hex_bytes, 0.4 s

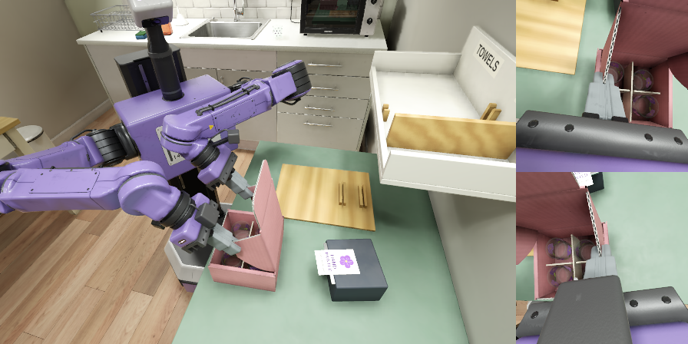R -77 467 284, 64 76 -9, -12 -2 -99, 2. L -54 471 436, 63 77 -15, -24 1 -97, 2. Base. Camera 1418, -4 68 73, 100 6 0

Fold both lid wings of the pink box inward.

6747DB8427A7B2587AFFF68783185A843B32780FEF800800800
